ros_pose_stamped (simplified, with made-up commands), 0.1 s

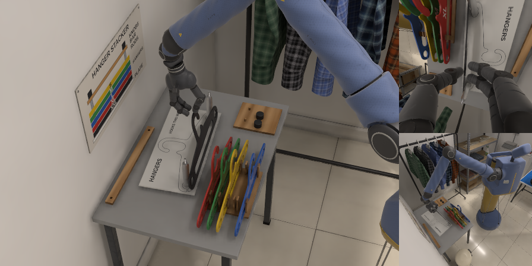R 201 -982 1006, -13 19 -97, 56 -80 -23, 8, tips 0 -16 176, 15 14 178, -15 15 178. Base. Camera 1211 302 2504, -45 -55 -71, -75 66 -3
pose: {position: {x: 0.2011, y: -0.9817, z: 1.0058}, orientation: {x: -0.948, y: -0.297, z: 0.034, w: 0.110}}
gripper: {position: 0.0079}
thumb: {thumb_x: 0.0000, thumb_y: -0.0159, thumb_z: 0.1764}
index: {index_x: 0.0152, index_y: 0.0145, index_z: 0.1779}
middle: {middle_x: -0.0152, middle_y: 0.0146, middle_z: 0.1780}
base: {forward: 0.0000, left: 0.0000, turn_left: 0.000}

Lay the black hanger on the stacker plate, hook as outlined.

pose: {position: {x: 0.2002, y: -0.9806, z: 0.9997}, orientation: {x: -0.948, y: -0.297, z: 0.034, w: 0.110}}
gripper: {position: 0.0075}
thumb: {thumb_x: 0.0000, thumb_y: -0.0159, thumb_z: 0.1765}
index: {index_x: 0.0152, index_y: 0.0138, index_z: 0.1773}
middle: {middle_x: -0.0152, middle_y: 0.0140, middle_z: 0.1774}
